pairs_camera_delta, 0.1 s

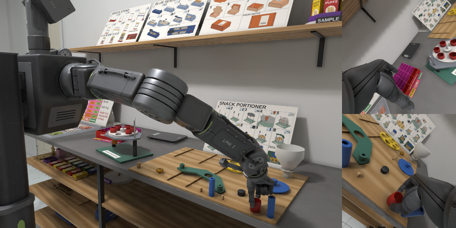R 255 263 760, -1 99 16, 64 -12 76, 16, tips 13 19 105, 13 58 106, 5 37 58, -8 34 52, -17 33 47. L -472 -144 1383, -1 99 16, -81 9 -58, 54, tips 13 6 104, 12 -85 105, 5 -36 62, -8 -34 55, -18 -32 50. Base. Camera 420, 1 -99 -16

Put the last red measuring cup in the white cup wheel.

R: position x=+0 y=-24 z=-2 rotation rx=+0.0 ry=-0.5 rz=+0.0 grip=-15 thumb thumb_x=+1 thumb_y=+11 thumb_z=-2 index index_x=+2 index_y=-12 index_z=-3 middle middle_x=+0 middle_y=+0 middle_z=-3 ring ring_x=+0 ring_y=+0 ring_z=-1 little little_x=+0 little_y=+0 little_z=-1 | L: position x=+0 y=+0 z=+0 grip=+1 thumb thumb_x=+0 thumb_y=+0 thumb_z=+0 index index_x=+0 index_y=+0 index_z=+0 middle middle_x=+0 middle_y=+0 middle_z=-1 ring ring_x=+0 ring_y=+0 ring_z=+0 little little_x=+0 little_y=+0 little_z=+0 | base forward=+0 left=+0 turn_left=+0.0
